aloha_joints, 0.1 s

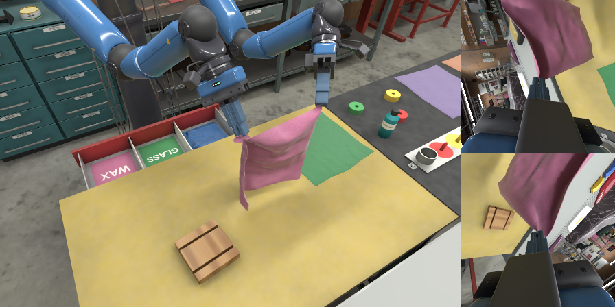R joints -26 51 78 -10 -91 -116, 737 57 1130, 63 10 -77, 49 71 50, 2. L joints 19 40 89 43 -89 -142, 734 279 1127, 67 -49 -55, -31 49 -81, 1. Torso joints 668. Base. Camera 1144 -189 1564, -60 33 -73, 47 88 0
[0.330, 0.701, 1.554, 0.751, -1.549, -2.479, 0.01, -0.448, 0.885, 1.370, -0.179, -1.584, -2.026, 0.03, 0.668, 0.000, 0.000, 0.000]

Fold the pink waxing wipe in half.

[0.330, 0.701, 1.554, 0.752, -1.549, -2.479, 0.00, -0.448, 0.885, 1.371, -0.179, -1.584, -2.026, 0.04, 0.668, 0.000, 0.000, 0.000]
